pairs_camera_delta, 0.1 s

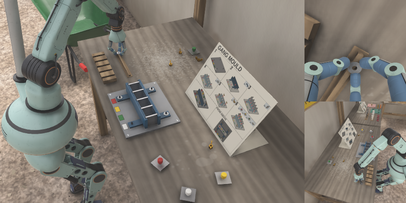R -190 -281 1788, 0 71 70, 92 -27 27, 19, tips 0 -19 146, 15 8 146, -15 9 146. Base. Camera 1076, 0 -71 -70

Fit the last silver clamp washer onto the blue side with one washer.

position x=+0 y=-7 z=-8 rotation rx=+0.1 ry=+0.0 rz=+0.0 grip=-15 thumb thumb_x=+0 thumb_y=+7 thumb_z=-3 index index_x=-9 index_y=-5 index_z=-5 middle middle_x=+10 middle_y=-6 middle_z=-5
